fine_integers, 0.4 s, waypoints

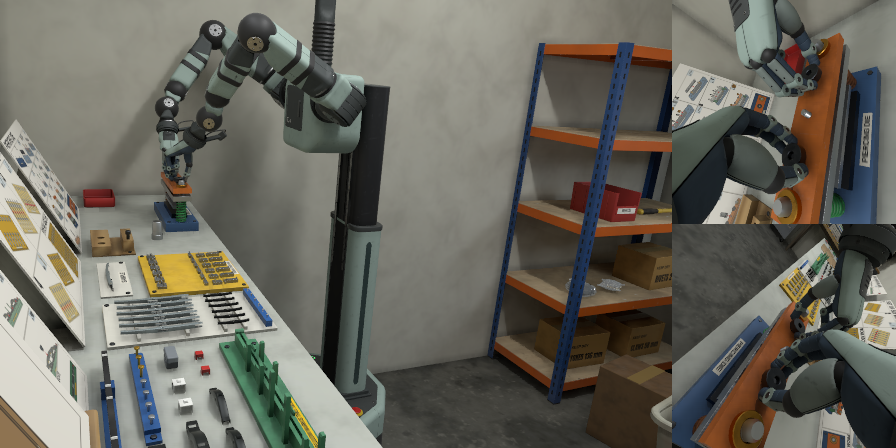R 463 -110 137, 1 0 -100, 8 100 0, 21, tips 14 22 105, 20 55 105, 5 55 105, -8 35 48. L 463 -6 138, 0 0 -100, -77 64 0, 21, tips 13 -23 104, 20 -56 105, 5 -57 105, -8 -34 48. Base. Camera 733 1627 470, -41 -87 -26, -91 41 8
46341,-10963,13742,1267,31328,49,2075,1357,2160,10458,1974,5490,10505,499,5498,10522,-811,3507,4757,46254,-593,13814,-13282,28434,15,2102,1277,-2274,10409,2044,-5574,10527,498,-5700,10484,-807,-3386,4823,0,0,0

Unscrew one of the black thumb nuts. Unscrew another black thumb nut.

46278,-10929,13666,-11295,29252,14,582,1381,3504,10095,1876,4810,10313,499,4917,10292,-859,3565,4690,46365,-624,13829,-23477,20882,-21,630,1499,-3465,10103,1934,-5016,10390,492,-5209,10331,-808,-3484,4749,-9,-2,1
